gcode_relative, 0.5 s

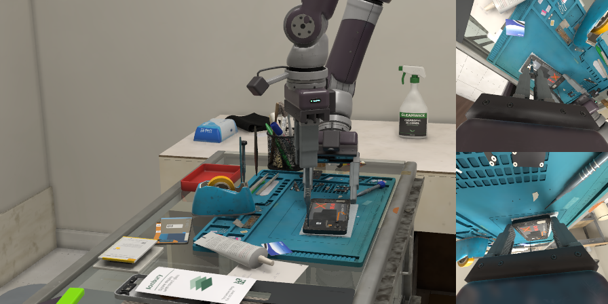R 402 74 25, -8 59 -80, -99 -14 0, 74. L 412 221 138, 0 0 -100, 52 -86 0, 14. Base. Camera 121 1414 486, 33 -91 -26, -94 -33 -3

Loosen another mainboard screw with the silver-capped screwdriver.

T1 G91 G1 X0.0 Y0.0 Z0.0 A0.0 B0.0 C0.0 S68.0
T2 G91 G1 X-1.3 Y1.7 Z0.0 A-0.1 B0.0 C54.0 S0.0
